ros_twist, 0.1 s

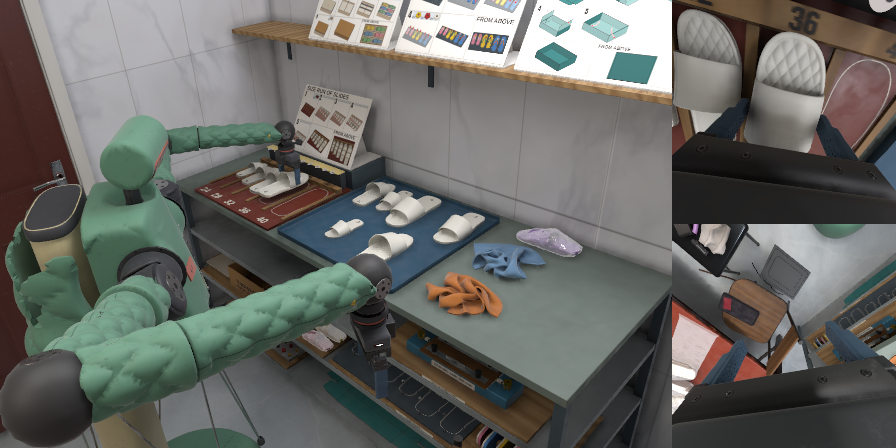R 491 -552 275, 0 0 -100, 0 100 0, 110. L 537 836 66, 0 0 -100, 49 -87 0, 92. Base. Camera 296 -1325 1043, 17 86 -49, 97 -23 -8

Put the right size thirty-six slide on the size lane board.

right_twist: {linear: {x: 0.000, y: 0.000, z: 0.000}, angular: {x: 0.00, y: 0.00, z: 0.00}}
right_gripper: {position: 0.110}
left_twist: {linear: {x: 0.002, y: -0.002, z: -0.034}, angular: {x: 0.00, y: 0.00, z: 0.00}}
left_gripper: {position: 0.082}
cmd_vel: {linear: {x: 0.000, y: 0.000}, angular: {z: 0.00}}
